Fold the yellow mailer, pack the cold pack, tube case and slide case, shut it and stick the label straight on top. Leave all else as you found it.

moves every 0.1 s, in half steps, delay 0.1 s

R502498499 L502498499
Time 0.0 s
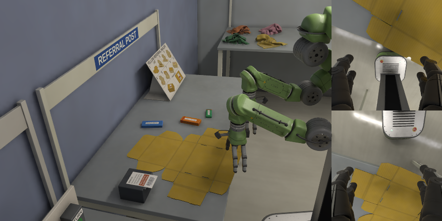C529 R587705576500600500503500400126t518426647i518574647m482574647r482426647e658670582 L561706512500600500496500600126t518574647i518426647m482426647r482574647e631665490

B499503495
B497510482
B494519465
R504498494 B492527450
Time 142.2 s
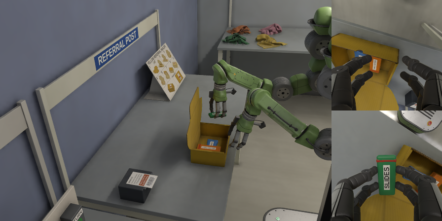C529 R554706602494600501511502401031t518477646i518524646m482523646r482476646e630669593 L565705543469593520489518402058t518537646i518463647m482463646r482537647e643678491

R471492392494556494500e461486467
R476504417495548493500e464486474
R484514448497536492500e473492482
R494512477499520496500
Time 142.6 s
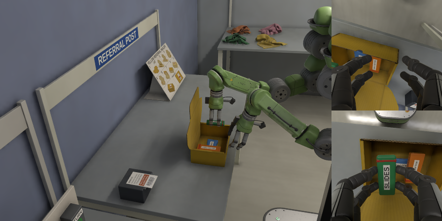C529 R549707583500600500475500403031t518477646i518524646m482523646r482476646e623667587 L565705542469593521489518402058t518537646i518463647m482463646r482537647e643678491

hold
hold
hold
hold
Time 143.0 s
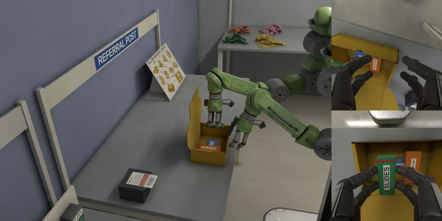C529 R549707583500600500473500404031t518477646i518524646m482523646r482476646e622667587 L565705542469593521489518402058t518537646i518463647m482463646r482537647e644678491

R502500499
hold
R502500499
R503500501
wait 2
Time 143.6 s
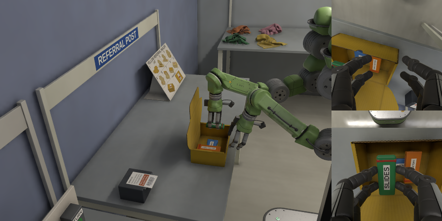C529 R549708583500600500473500404031t518477646i518524646m482523646r482476646e623667587 L565705542469593521489518402058t518537646i518463647m482463646r482537647e643678491

hold
R498514501
R496530501
R494546502
R495560504
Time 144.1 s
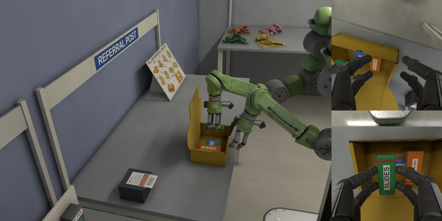C529 R548712583500600500473500404031t518477646i518524646m482523646r482476646e622671587 L565705542469593521489518402058t518537646i518463647m482463646r482537647e643678491

R493566505
R492566503
R494552502
R498536501t500508497i500489497m500490497r500512496
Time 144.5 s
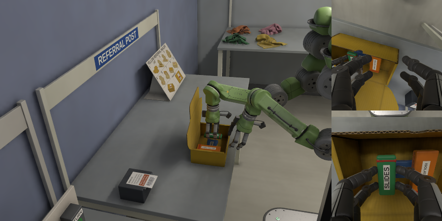C529 R546727583501600500473500404031t518477646i518524646m482523646r482476646e622676587 L565705542469593521489518402058t518537646i518463647m482463646r482537647e643678491

R500518500t500503499i500496499m500496499r500504499
Rt500499500i500501500m500501500r500499500
Rt500499500i500501500m500501500r500499500
R503498501t500498500i500501500m500502500r500498500
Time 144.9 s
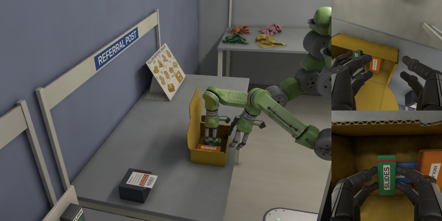C529 R546730583500600500473500404035t518475646i518526646m482525646r482475646e622677587 L565705542469593521489518402058t518537646i518463647m482463646r482537647e644678491

Rt500498500i500502500m500502500r500498500
Rt500495500i500505500m500505500r500495500
Rt500495500i500505500
Ri500504500m500504500r500496500
hold
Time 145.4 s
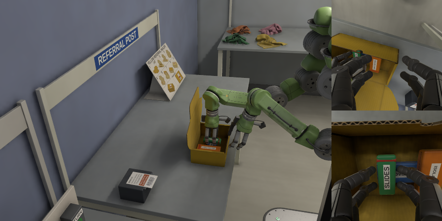C529 R546730584500600500473500404044t518470646i518530646m482530646r482470646e622677587 L565705542469593521489518402058t518537646i518463647m482463646r482537647e643678491

hold
Rt500499500
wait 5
R503498501
hold
hold
R502498499
R502496499 L502498499
R502488499e496486501 L502488499e498490501
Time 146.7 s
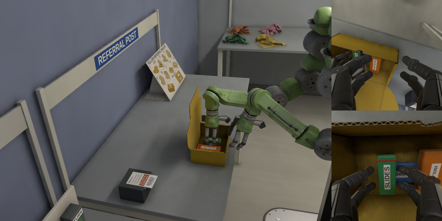C529 R546730584500600500473500404047t518468646i518531646m482531646r482469646e622677587 L565705542469593521489518402058t518537646i518463647m482463646r482537647e643678491

R502474499e498472501 L502474499e498474501
R502464499e498462501 L503464501e500464500
R503466501e498466501 L503466501e500466500
R503478501e498478501 L503478501e498478501
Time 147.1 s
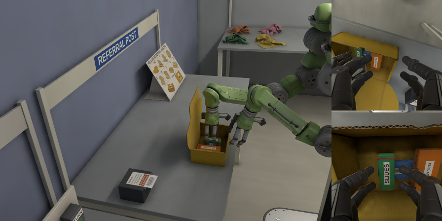C529 R546725584500600500473500404047t518468646i518531646m482531646r482469646e622672587 L565700542469593521489518402058t518537646i518463647m482463646r482537647e643673491

hold
hold
hold
L502498499
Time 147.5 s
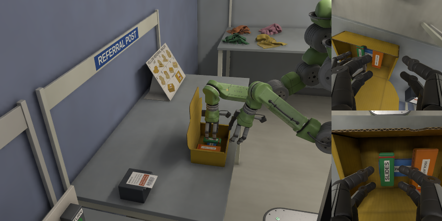C529 R546723584500600500473500404047t518468646i518531646m482531646r482469646e622669587 L565697543469593521489518402058t518537646i518463647m482463646r482537647e643671491

hold
R504490499 L494496496498508501500t500495500i500505500m500505500r500495500
R506474498 L480494490494520500500
R510456499 L453490480489534499500t500495500i500505500m500505500r500495500
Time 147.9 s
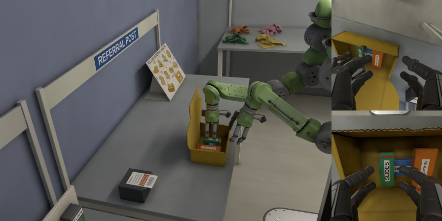C529 R546721583500600500473500404047t518468646i518531646m482531646r482469646e622669587 L564697542469593521485517403054t518535646i518465647m482465647r482535647e642670492

R516438497 L424488465485546501500t500498500
R518430515501492502500t500501500i500498500m500498500r500502500 L405484452484554501500t500494499i500510498m500509498r500490498
R522434552500482506500t500505500i500492499m500492499r500508499 L401482447482560502500t500498500i500503500m500503500r500496500
R526448582503476508500t500501500i500498500m500498500r500502500 L406484450482564502500t500493499i500510498m500510498r500490498
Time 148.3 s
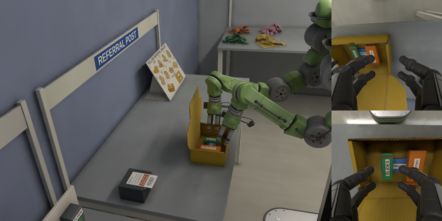C529 R549708586498600500477500403045t518469646i518530646m482530646r482470646e626665589 L546694534477595521451507413041t518529646i518472646m482472646r482528646e625664499

R526460599505474507500i500502501m500502501r500498501 L412486454480566505500t500502501i500497501m500497501r500504501
R518468606505468502500i500504501m500504501 L419486462480566505500i500496501
R512472608508458499500i500502500 L424488471480566505500i500494501r500506501
R505472600508448497500 L430490480480568505500t500501500
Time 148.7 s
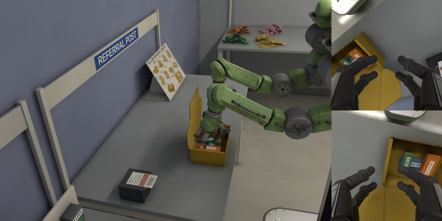C529 R553700607494600501499501400044t518470646i518530647m482530647r482470647e629661596 L528692524485598517415496447043t518530647i518471647m482471646r482529647e606654500

R496474586508438497500 L437492488479568505500
R486474570508432497500 L444492498479568507500
R482476553508432499500 L453494510481568507500
R478480539506432500500 L464494519483560506500
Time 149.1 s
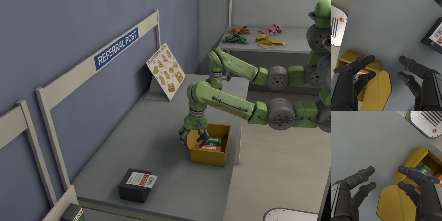C529 R551694625494600503545506411045t518469646i518530647m482530647r482469647e625654602 L514690522489599509401490497045t518530647i518470647m482470647r482530647e593646503

R473482531506432500500 L479494520487546505500
R467484522505432502500 L493496517491528503500
R467486514505432502500
R470488504505440502500 L503500501501502502500
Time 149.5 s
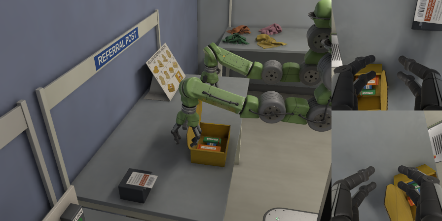C529 R544691632492600503583509445045t518469646i518530647m482530647r482469647e619648605 L509690526489599503404489527045t518530647i518469647m482470647r482530647e590643506

R477492495504454505500
R487496492501470504500 L502498499500500500500
R496498495
R501498497501498502500
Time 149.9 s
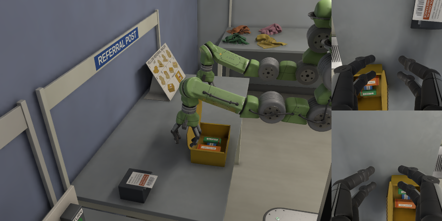C529 R539690631489599503596511473045t518469646i518530647m482530647r482469647e617647606 L509690526489599503405488527045t518530647i518469647m482470647r482530647e590643506

hold
hold
hold
R497498473 L511500519
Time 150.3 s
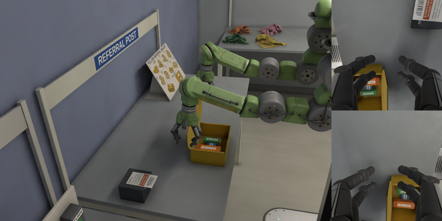C529 R539690631489599503596512473045t518469646i518530646m482530647r482469647e617647605 L509690526489599503405488527045t518530647i518469647m482470647r482530647e590643506

R492498448t500502500i500497500m500497500r500503500 L519500542501500502500t500497500i500503500m500503500r500497500
R488498436t500507500i500492500m500491500r500509500e493498475 L522498556t500492500i500509500m500508500r500491500
R487498437t500511500i500488500m500488500r500512500e491498475 L523498560t500488500i500512500m500512500r500488500
R489498449t500511500i500488500m500488500r500513500e489498481 L518498551t500488500i500512500m500512500r500488500
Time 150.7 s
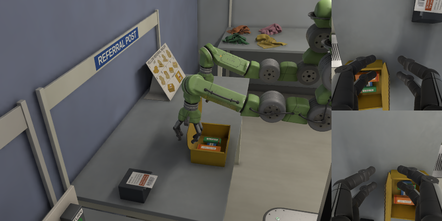C529 R537690620489599503596512473035t518474646i518526647m482525647r482475647e617647600 L513690536488599503405488527034t518525647i518475647m482474647r482525647e592644510

R491498463t500511501i500488500m500488500r500512500e493498486 L512498536t500489500i500512500m500512500r500488500
R495498480t500504501i500495500m500495500r500506500 L507498519t500494498i500509497m500508497r500491497
Rt500505500i500495500m500495500r500505500 Lt500498500i500502500m500502500r500498500
Rt500504498i500494498m500494498r500506498 Lt500498499i500503499m500503499r500497499
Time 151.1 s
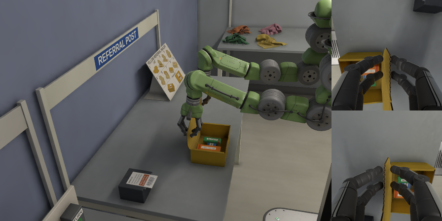C529 R535690614489599503596512473013t518485647i518514647m482514647r482487647e616647598 L514690542488599503405488527009t518513646i518488645m482487645r482512645e593644513

Rt500510496i500486494m500486494r500514494 Lt500490496i500514495m500514495r500486495
Rt500504500i500496500m500496500r500505500 Lt500499501i500501501m500500501r500499501
Ri500504502m500503502r500497502 Lt500499502i500498502m500501502r500502502
Rt500503498i500494497m500493497r500508496 Lt500497499i500506498m500506498r500493497
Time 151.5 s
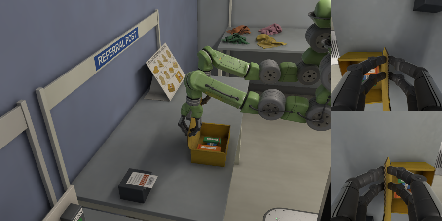C529 R535690614489599503596512473001t518491646i518508645m482509646r482492646e616647598 L514690542488599504405488527002t518510646i518491645m482491645r482509646e593644512

Rt500512493i500481489m500480489r500520488 Lt500485493i500522489m500521489r500478489
Rt500518489i500472483m500472482r500529482 Lt500479488i500531482m500530482r500469482
Rt500516491i500475485m500474484r500527484 Li500528483m500528483r500472483
Ri500476486 Li500527484m500527484
